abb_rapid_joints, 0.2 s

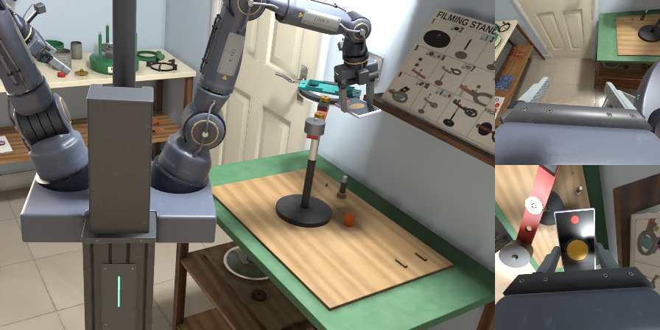R joints 92 -7 10 88 1 65 -94, 122 -633 1190, 7 -24 -97, 19 -95 25, 69. L joints 7 -14 -8 121 32 54 76, 370 204 1193, 46 -61 -64, -87 -45 -20, 110. Torso joints 587. Base. Camera -1337 -54 1717, 88 -17 -44, -14 -98 10
T_ROB_R: MoveAbsJ [91.6,-7.2,9.6,88.4,0.9,64.8,-94.0], vmax, fine, tool0;
T_ROB_R: g_MoveTo 69.3;
T_ROB_L: MoveAbsJ [7.2,-14.2,-7.8,121.3,32.2,54.1,76.3], vmax, fine, tool0;
T_ROB_L: g_MoveTo 110.0;
Set_torso [586.5];
Set_base [0.0,0.0,0.0];

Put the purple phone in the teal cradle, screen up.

T_ROB_R: MoveAbsJ [88.0,-6.2,11.4,83.2,1.5,70.7,-97.5], vmax, fine, tool0;
T_ROB_R: g_MoveTo 59.3;
Set_base [0.1,-0.1,0.0];
